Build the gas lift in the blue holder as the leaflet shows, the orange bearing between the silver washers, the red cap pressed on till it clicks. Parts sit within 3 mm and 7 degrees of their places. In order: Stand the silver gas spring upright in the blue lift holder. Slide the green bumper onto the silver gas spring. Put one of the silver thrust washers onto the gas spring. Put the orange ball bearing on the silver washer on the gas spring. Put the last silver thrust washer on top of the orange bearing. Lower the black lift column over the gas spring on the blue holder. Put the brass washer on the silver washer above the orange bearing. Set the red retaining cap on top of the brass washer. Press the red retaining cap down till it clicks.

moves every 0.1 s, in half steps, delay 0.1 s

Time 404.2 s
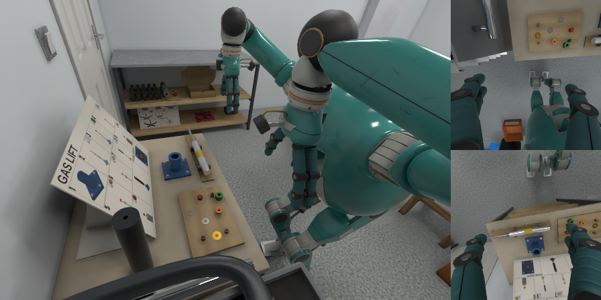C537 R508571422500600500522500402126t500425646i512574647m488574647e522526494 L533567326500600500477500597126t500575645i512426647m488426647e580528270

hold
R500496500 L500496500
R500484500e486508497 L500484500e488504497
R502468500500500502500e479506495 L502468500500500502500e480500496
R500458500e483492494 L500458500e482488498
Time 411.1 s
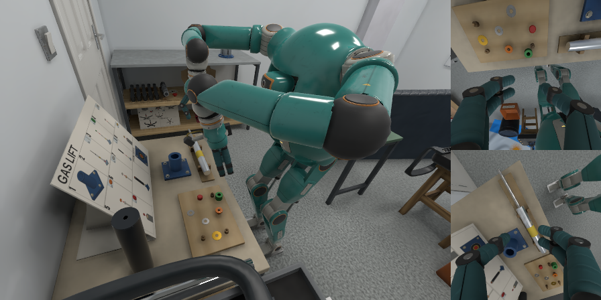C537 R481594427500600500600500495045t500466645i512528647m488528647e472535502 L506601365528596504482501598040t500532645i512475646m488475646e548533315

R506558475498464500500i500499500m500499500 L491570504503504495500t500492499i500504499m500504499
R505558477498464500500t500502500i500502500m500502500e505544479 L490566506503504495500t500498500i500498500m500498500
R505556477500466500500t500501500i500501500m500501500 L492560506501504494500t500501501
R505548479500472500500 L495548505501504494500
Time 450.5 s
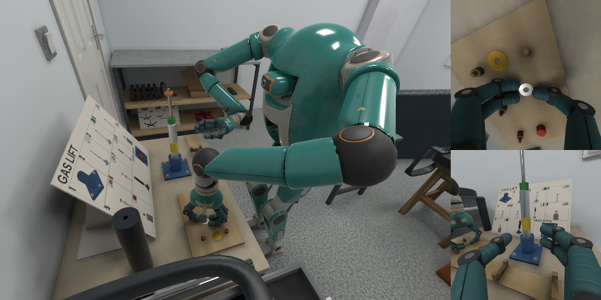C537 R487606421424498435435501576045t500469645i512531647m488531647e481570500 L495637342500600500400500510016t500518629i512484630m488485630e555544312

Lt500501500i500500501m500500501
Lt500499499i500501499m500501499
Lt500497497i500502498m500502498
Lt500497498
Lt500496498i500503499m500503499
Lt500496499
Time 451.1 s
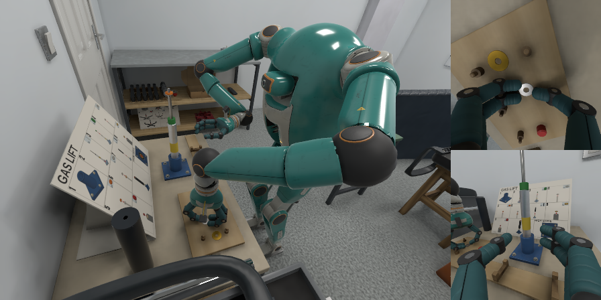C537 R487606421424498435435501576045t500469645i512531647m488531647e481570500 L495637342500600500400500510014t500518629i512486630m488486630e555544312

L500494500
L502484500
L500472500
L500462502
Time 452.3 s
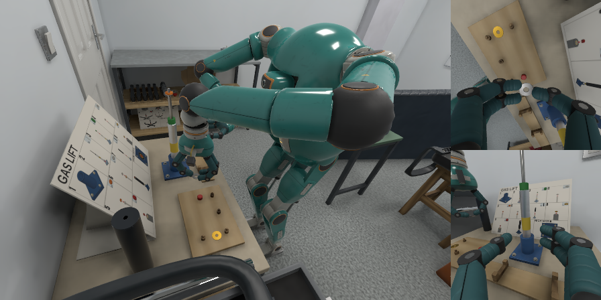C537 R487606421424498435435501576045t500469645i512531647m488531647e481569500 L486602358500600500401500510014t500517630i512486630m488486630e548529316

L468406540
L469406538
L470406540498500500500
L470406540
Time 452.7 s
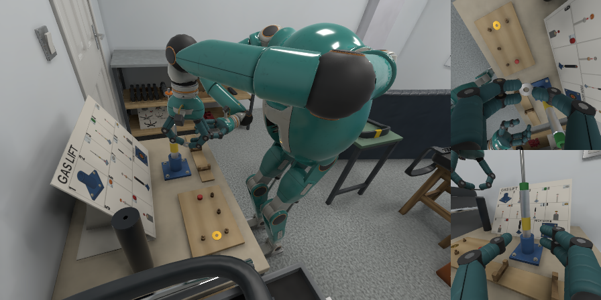C537 R487606420424498435435501576045t500469645i512531647m488531647e481569500 L479581367500600500401500510014t500517630i512486630m488486630e541521322

L468408542
L467410548e466452552
L464418558
L463428565
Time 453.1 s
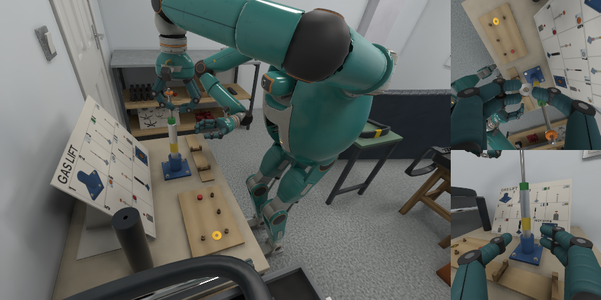C537 R487606420424498435435501576045t500469645i512531647m488531647e481570500 L472560377500600499401500510014t500517630i512486630m488486630e533511332

L462446577502500500500
L464464584
L471482573
L479492555
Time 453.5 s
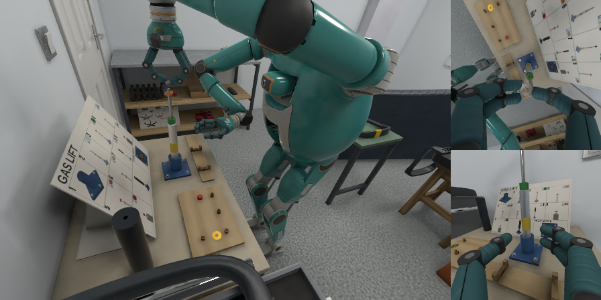C537 R487606421424498435435501576045t500469645i512531647m488531647e481570500 L464550395500600500401500510014t500517630i512486630m488486630e524505349

L489498530
hold
hold
hold
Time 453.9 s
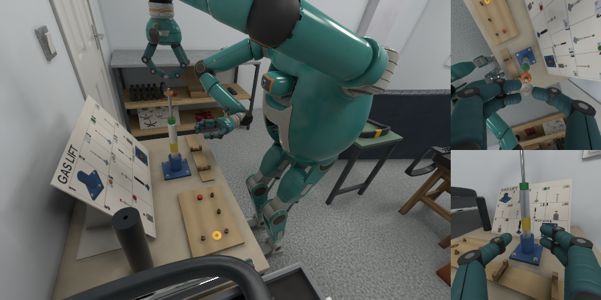C537 R487606420424498435435501576045t500469645i512531647m488531647e481569500 L462549400500600500400500510014t500517630i512486630m488486630e521504356

L500516498
L499528496
L499532496
L500528498
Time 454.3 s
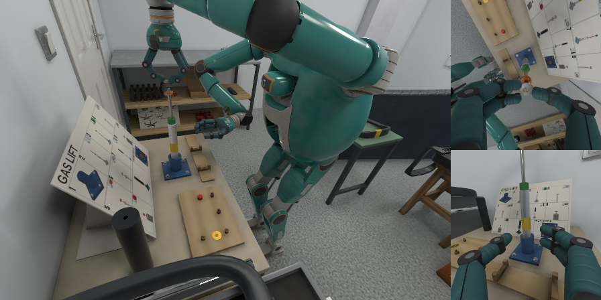C537 R487606421424498435435501576045t500469645i512531647m488531647e481569500 L462553400500600500401500510014t500517630i512486630m488486630e521506355

L500518500
L500510502
L499508504
L499508504
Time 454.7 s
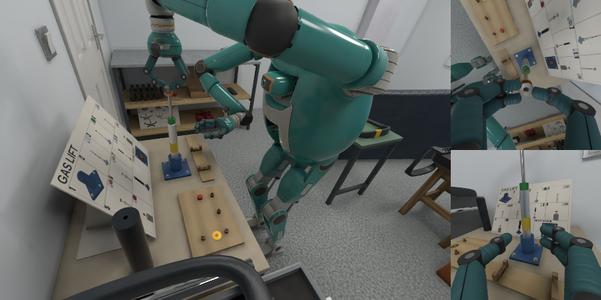C537 R487606421424498435435501576045t500469645i512531647m488531647e481569500 L462557400500600500401500510014t500517630i512486630m488486630e521508354

L500512502
L500518500
hold
L500502500
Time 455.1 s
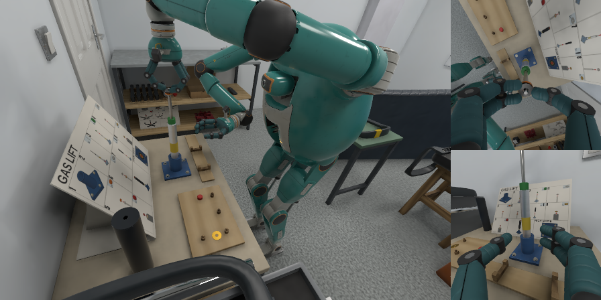C537 R487606421424498435435501576045t500469645i512531647m488531647e481569500 L462560400500600500401500510013t500517629i512486630m488487630e520509354

hold
hold
Lt500498501i500501502m500501502
Lt500510511i500488512m500488512
Lt500531518i500465518m500464518
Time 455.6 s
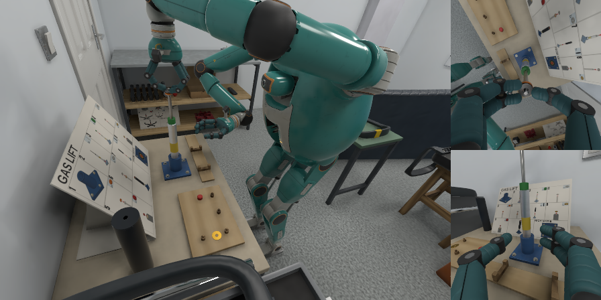C537 R487606421424498435435501576045t500469645i512531647m488531647e481569500 L462560400500600500401500510013t500517630i512486631m488487631e520509354

Lt500548515i500452514m500451514
Lt500545505i500457505m500457505
Lm500475499
Lt500513497i500488498m500488498
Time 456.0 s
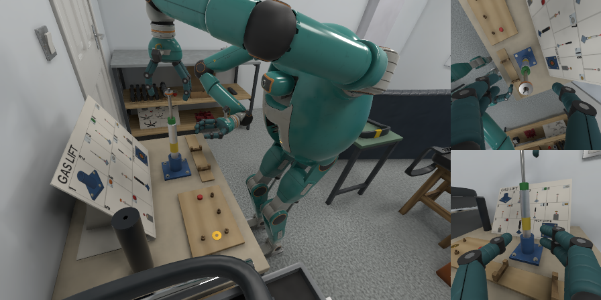C537 R487606421424498435435501576045t500469645i512531647m488531647e481569500 L462560400500600500401500510103t500561649i512441649m488441649e520509354

Lt500505498i500493498m500492498
hold
Lt500502500i500497499m500497499
hold
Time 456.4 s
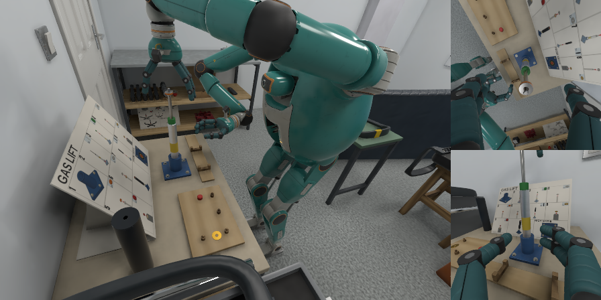C537 R487606421424498435435501576045t500469645i512531647m488531647e481569500 L462560400500600500401500510126t500574645i512428647m488427647e520509354

L502496490498502502500t500489500i500508500m500508500
L504488474491506502500t500488500i500512500m500512500
L505492452484510507500t500490500i500511500m500511500
L508512430475514511500t500492499i500510499m500511499
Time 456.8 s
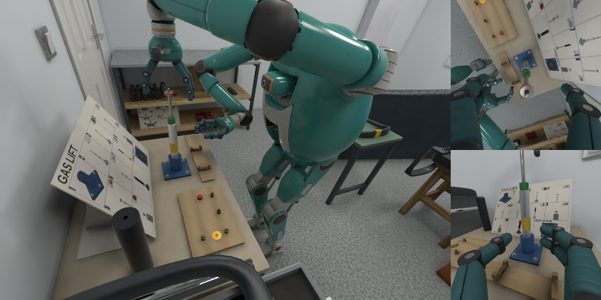C537 R487606421424498435435501576045t500469645i512531647m488531647e481569500 L462558397499600497401499512115t500566646i512434647m488434647e521508353

L509530416471516512500t500493500i500511500m500511500
L509534414471518512500t500494500i500511500m500511500
L509532416471518512500t500494500i500512500m500512500
L509532416471516512500t500493500i500510500m500511500
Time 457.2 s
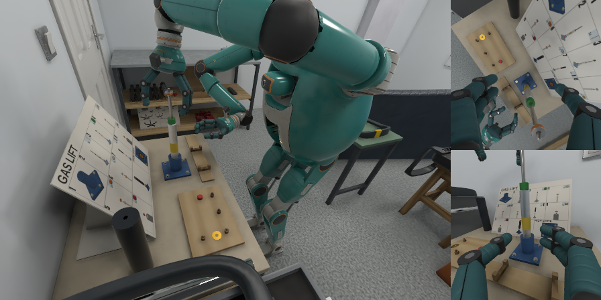C537 R487606420424498435435501576045t500469645i512531647m488531647e481569500 L463563380488597478403494525093t500557646i512448647m488447647e526508343

L511534416471516512500t500492500i500505500m500505500
L511534414471518512500t500492500i500504500m500503500
L509532414471518512500t500495500i500501500m500501500e534502460
L509532414471516512500t500501500i500504500m500504500
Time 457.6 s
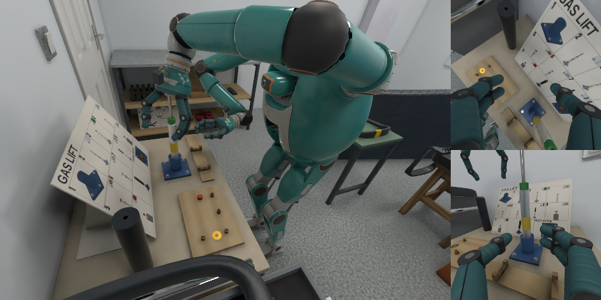C537 R487606421424498435435501576045t500469645i512531647m488531647e481569500 L465570360475588459408492540075t500549646i512456647m488456647e533509332

L509532416471516512500t500500499i500501500m500501500
L509534414471516512500t500496500
L509534414473518512500t500500499
L511532416473518512500t500497500i500502500m500503500
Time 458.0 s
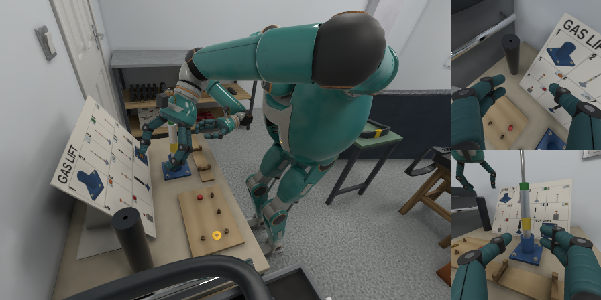C537 R487606421424498435435501576045t500469645i512531647m488531647e481570500 L467577341461574445415495553071t500546646i512459647m488458647e541511324

L509528426475514511500i500499500m500499500
L507522442479512510500t500496500i500502500m500502500e527510480
L505514462487508505500t500498500i500499500m500499500
L502506484
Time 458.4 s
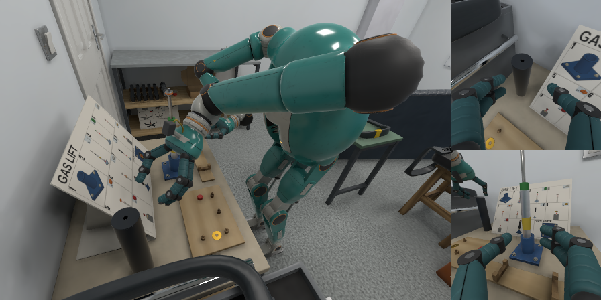C537 R487606420424498435435501576045t500469645i512531647m488531647e481569500 L468583324449560438422499563068t500544645i512459647m488459647e549515316

hold
hold
L488516483
L475532466500500502500
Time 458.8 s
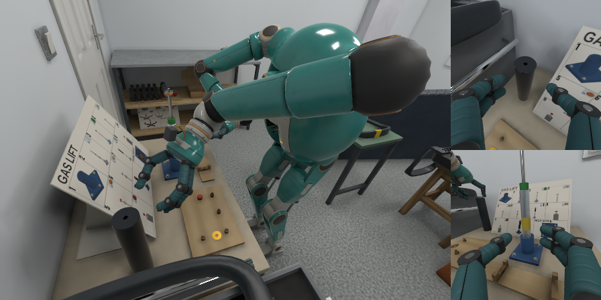C537 R487606421424498435435501576045t500469645i512531647m488531647e481569500 L468584322448558437423500564067t500543645i512458647m488459647e550515316

L470538460t500493500i500506500m500506500
L470536462500500500500t500497500i500503500m500502500
L473530467t500489499i500508499m500508499
L478524472t500496500i500504500m500504500
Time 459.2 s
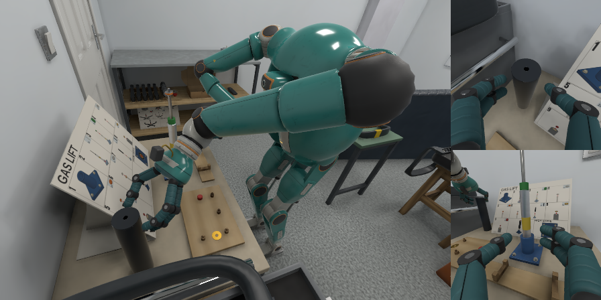C537 R487606420424498435435501576045t500469645i512531647m488531647e481570500 L462591314448557437423500564060t500539645i512461647m488462647e548521316

L487514485t500495500i500505500m500505500
L497506495t500496500i500505500m500505500
Lt500496500i500505500m500505500
Lt500495500i500505500m500505500
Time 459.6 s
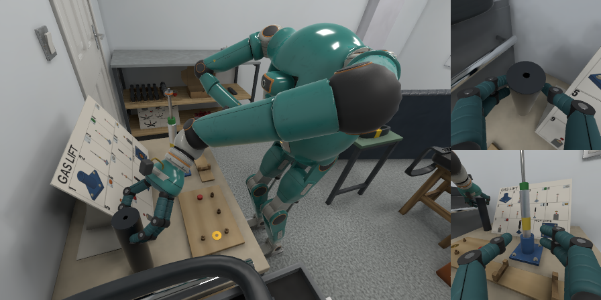C537 R487606420424498435435501576045t500469645i512531647m488531647e481569500 L459595310448557437423500564049t500533645i512467647m488467646e547523317

hold
L500500500498502500500t500483495i500512497m500512497
Lt500472490i500521494m500521494
Lt500469488i500524493m500524493
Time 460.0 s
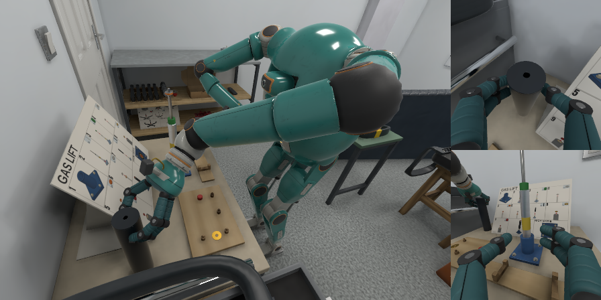C537 R487606421424498435435501576045t500469645i512531647m488531647e481569500 L459595310447557437424501565044t500530645i512470647m488469646e547523317

Lt500469488i500525493m500525493
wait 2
L502474500
L503448505
L512430521500500500500e513456499
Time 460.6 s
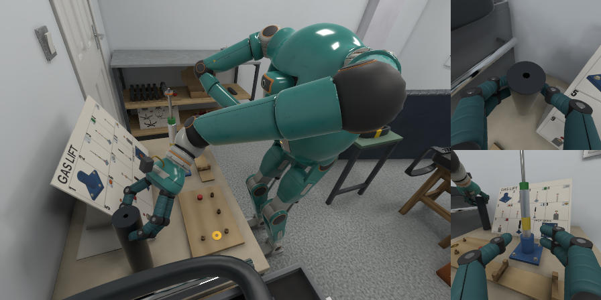C537 R486606420424498435435501576045t500469645i512531647m488531647e481570500 L459592310447557437424501565042t500529645i512470647m488470646e548522316

L522426540e514452501
L524424555500502500500e511454505
L523422563
L521428570500502500500
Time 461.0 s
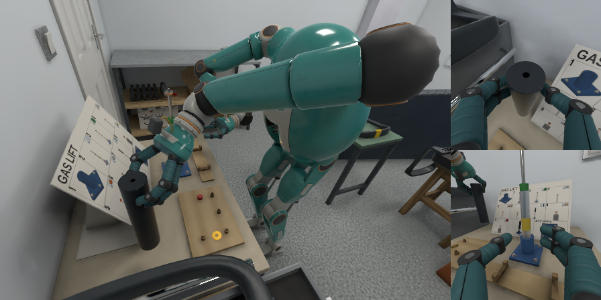C537 R486606420424498435435501576045t500469645i512531647m488531647e481569500 L464575320447557438424501565042t500529645i512470647m488470646e551512316

L516426573
L512428574500502500500
R500500500 L509428576500504500500
L507428576500504500500
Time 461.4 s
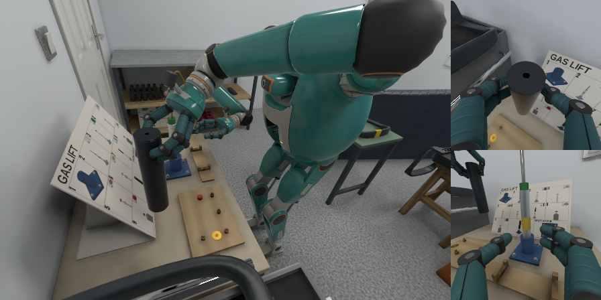C537 R486606420424498435435501576045t500469645i512531647m488531647e481570500 L467560336445557439426500567042t500529645i512470647m488470646e550504320

L507430576500504498500e479458536
L505430575e479456540
L504428575500504500500e480458541
L503430577500504500500e480460543
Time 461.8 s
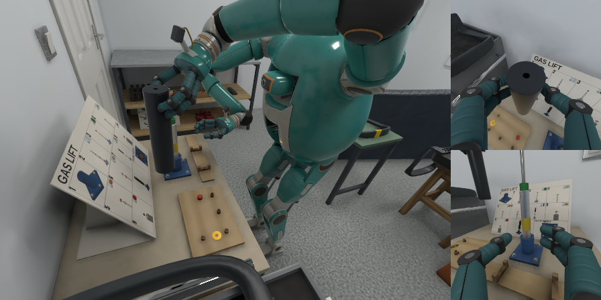C537 R486606420424498435435501576045t500469645i512531647m488531647e481569500 L469544353444558441427500569042t500529645i512470647m488470646e546496327

L503430577500504500500e479462547
L501428576500506500500e481462549
L501430576500506498500e484464552
L499430576500506498500e488460555
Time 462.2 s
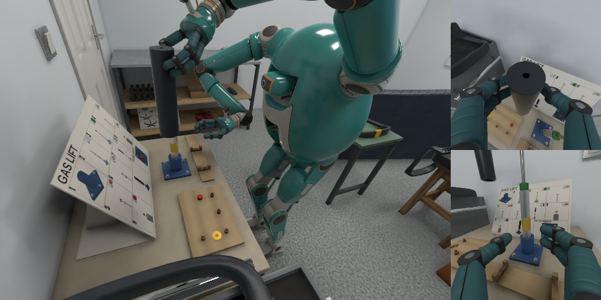C537 R486606420424498435435501576045t500469645i512531647m488531647e481570500 L469528370442558443430500572042t500529645i512470647m488470646e541487337

L499432576500506498500e500446562
L500430574500506500500e503446566
L501432570500506500500e499462559
L501444558500506500500
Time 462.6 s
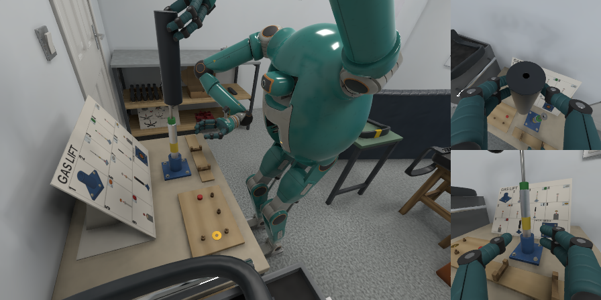C537 R486606420424498435435501576045t500469645i512531647m488531647e481570500 L469513386440559446433501575042t500529645i512470647m488470646e540477351

L499462541500506500500
L499478520
L501492504500500500500
hold
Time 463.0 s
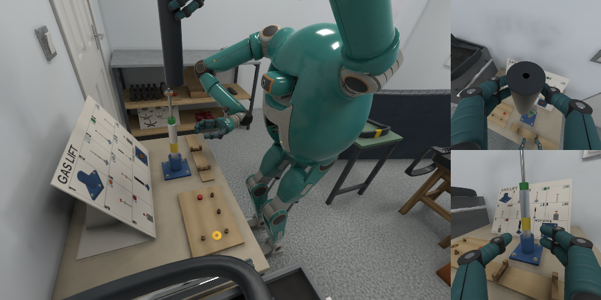C537 R486606420424498435435501576045t500469645i512531647m488531647e481570500 L469506394439559448436501577042t500529645i512470647m488470646e540473358

hold
L485504519502500500500
L471512537
L468522540502500498500
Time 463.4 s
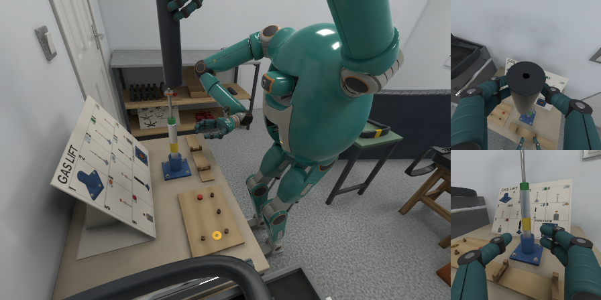C537 R487606420424498435435501576045t500469645i512531647m488531647e481569500 L467507396439560448435500576042t500529645i512470647m488470646e539473360

L474528531
L488538516
L497548503
L500554500
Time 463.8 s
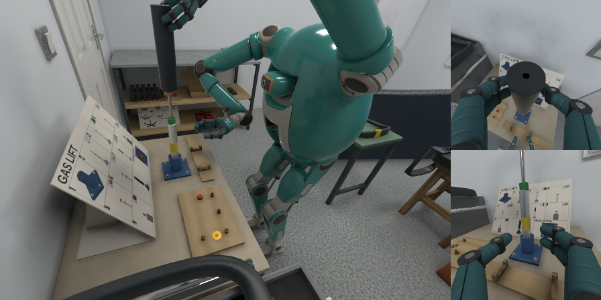C537 R486606420424498435435501576045t500469645i512531647m488531647e481569500 L462515402439561448435500576042t500529645i512470647m488470646e534476366

L500560500
L502570500
L500578500
L500574500
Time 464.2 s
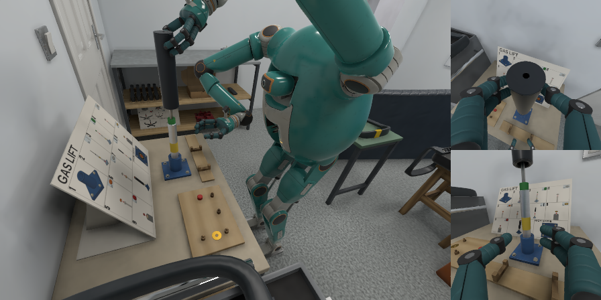C537 R486606420424498435435501576045t500469645i512531647m488531647e481569500 L462530402439560449436500577042t500529645i512470647m488470646e530482365

L502564500e485522501
L502560500e487520503
L502564500
L502576502
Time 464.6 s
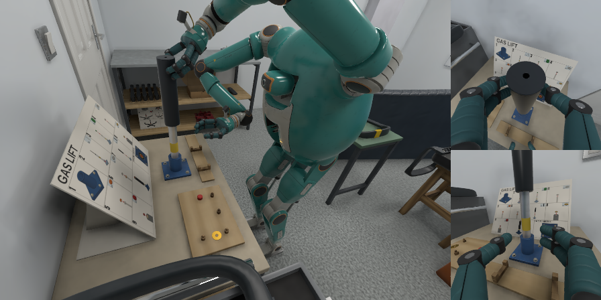C537 R486606420424498435435501576045t500469645i512531647m488531647e481569500 L462545402439560448436500576042t500529645i512470647m488470647e526488365

L500578502
L500566500
L502550500
L504526501
